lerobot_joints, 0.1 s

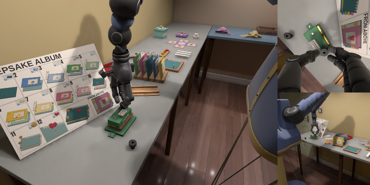R joints 121 7 -129 118 -46 12 -130, 607 48 97, 0 0 -100, 82 -58 0, 24, tips 0 -24 176, 15 23 178, -15 23 177. Torso joints 661. Base. Camera 303 552 509, 36 -77 -54, -90 -43 1
{"j1.pos": 121.0, "j2.pos": 7.3, "j3.pos": -129.5, "j4.pos": 118.2, "j5.pos": -46.2, "j6.pos": 12.5, "j7.pos": -130.0, "grip.pos": 16, "thumb_x.pos": 0.0, "thumb_y.pos": -23.7, "thumb_z.pos": 175.6, "index_x.pos": 15.2, "index_y.pos": 23.2, "index_z.pos": 177.8, "middle_x.pos": -15.2, "middle_y.pos": 22.8, "middle_z.pos": 177.0, "t1.pos": 660.9, "forward.pos": 0.0, "left.pos": 0.0, "turn_left.pos": 0.0}

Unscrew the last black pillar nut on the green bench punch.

{"j1.pos": 118.9, "j2.pos": 8.6, "j3.pos": -126.7, "j4.pos": 117.7, "j5.pos": -50.1, "j6.pos": 12.1, "j7.pos": -105.0, "grip.pos": 18, "thumb_x.pos": 0.0, "thumb_y.pos": -25.0, "thumb_z.pos": 176.6, "index_x.pos": 15.2, "index_y.pos": 24.2, "index_z.pos": 177.8, "middle_x.pos": -15.2, "middle_y.pos": 23.5, "middle_z.pos": 178.0, "t1.pos": 660.8, "forward.pos": 0.0, "left.pos": 0.0, "turn_left.pos": 0.0}
